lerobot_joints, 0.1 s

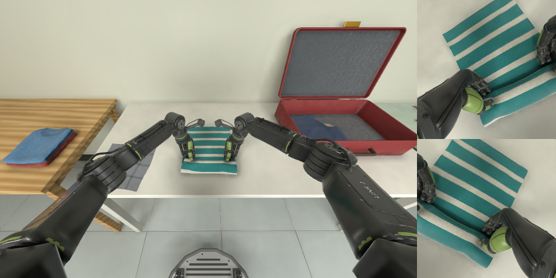R joints 69 20 -83 59 78 -71 45, 546 -91 32, -54 20 -82, 83 0 -55, 16, tips 15 31 124, 21 62 126, 4 62 125, -12 63 122, -27 65 109. L joints 59 16 -61 59 60 -81 41, 547 81 34, -54 -19 -82, -83 1 55, 17, tips 15 -30 125, 21 -62 125, 4 -62 125, -13 -63 122, -28 -65 109. Torso joints 415. Base. Head 0 46. Camera 105 0 625, 69 0 -72, 0 -100 0
{"right_j1.pos": 68.9, "right_j2.pos": 20.3, "right_j3.pos": -82.7, "right_j4.pos": 59.2, "right_j5.pos": 77.7, "right_j6.pos": -70.9, "right_j7.pos": 44.6, "right_grip.pos": 17, "right_thumb_x.pos": 14.8, "right_thumb_y.pos": 30.9, "right_thumb_z.pos": 124.5, "right_index_x.pos": 20.9, "right_index_y.pos": 62.3, "right_index_z.pos": 125.6, "right_middle_x.pos": 3.7, "right_middle_y.pos": 62.0, "right_middle_z.pos": 125.5, "right_ring_x.pos": -12.3, "right_ring_y.pos": 63.0, "right_ring_z.pos": 121.8, "right_little_x.pos": -27.5, "right_little_y.pos": 64.7, "right_little_z.pos": 109.3, "left_j1.pos": 59.4, "left_j2.pos": 15.9, "left_j3.pos": -61.0, "left_j4.pos": 58.7, "left_j5.pos": 60.1, "left_j6.pos": -81.3, "left_j7.pos": 40.9, "left_grip.pos": 17, "left_thumb_x.pos": 14.6, "left_thumb_y.pos": -30.5, "left_thumb_z.pos": 124.6, "left_index_x.pos": 20.8, "left_index_y.pos": -62.3, "left_index_z.pos": 125.0, "left_middle_x.pos": 3.7, "left_middle_y.pos": -62.2, "left_middle_z.pos": 125.1, "left_ring_x.pos": -12.7, "left_ring_y.pos": -62.5, "left_ring_z.pos": 121.9, "left_little_x.pos": -28.0, "left_little_y.pos": -64.7, "left_little_z.pos": 109.3, "t1.pos": 415.3, "forward.pos": 0.0, "left.pos": 0.0, "turn_left.pos": 0.0, "pan.pos": 0.0, "tilt.pos": 45.9}

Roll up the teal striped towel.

{"right_j1.pos": 68.4, "right_j2.pos": 23.6, "right_j3.pos": -83.7, "right_j4.pos": 66.7, "right_j5.pos": 72.5, "right_j6.pos": -66.5, "right_j7.pos": 49.7, "right_grip.pos": 21, "right_thumb_x.pos": 14.8, "right_thumb_y.pos": 29.0, "right_thumb_z.pos": 124.5, "right_index_x.pos": 21.0, "right_index_y.pos": 64.3, "right_index_z.pos": 125.0, "right_middle_x.pos": 3.7, "right_middle_y.pos": 64.7, "right_middle_z.pos": 125.2, "right_ring_x.pos": -12.3, "right_ring_y.pos": 65.0, "right_ring_z.pos": 121.8, "right_little_x.pos": -27.7, "right_little_y.pos": 67.0, "right_little_z.pos": 109.3, "left_j1.pos": 58.2, "left_j2.pos": 19.0, "left_j3.pos": -62.7, "left_j4.pos": 65.6, "left_j5.pos": 57.5, "left_j6.pos": -77.5, "left_j7.pos": 44.6, "left_grip.pos": 22, "left_thumb_x.pos": 14.6, "left_thumb_y.pos": -28.8, "left_thumb_z.pos": 124.7, "left_index_x.pos": 20.8, "left_index_y.pos": -64.7, "left_index_z.pos": 125.0, "left_middle_x.pos": 3.7, "left_middle_y.pos": -64.7, "left_middle_z.pos": 125.1, "left_ring_x.pos": -12.7, "left_ring_y.pos": -65.0, "left_ring_z.pos": 121.9, "left_little_x.pos": -27.0, "left_little_y.pos": -66.5, "left_little_z.pos": 109.3, "t1.pos": 415.1, "forward.pos": 0.0, "left.pos": 0.0, "turn_left.pos": 0.0, "pan.pos": 0.0, "tilt.pos": 45.8}
